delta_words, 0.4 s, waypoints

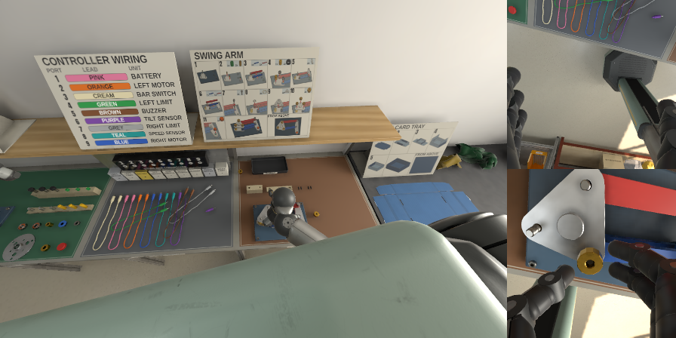R 99 749 228, 0 100 -1, 93 0 38, 33, tips 0 -26 145, 23 24 147, 0 25 147, -23 101 131. L -486 236 134, 0 100 0, 97 0 23, 126, tips 0 76 145, 23 -74 147, 0 -74 147, -23 -74 147. Base. Head -13 56. Camera 1639, 0 83 56, 100 0 0

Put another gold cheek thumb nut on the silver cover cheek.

R right 54 up 35 near 7 tipaway 1 ccw 28 open 1t500500500i500501500m500501500r500502499 L right 0 B500500500 E501500
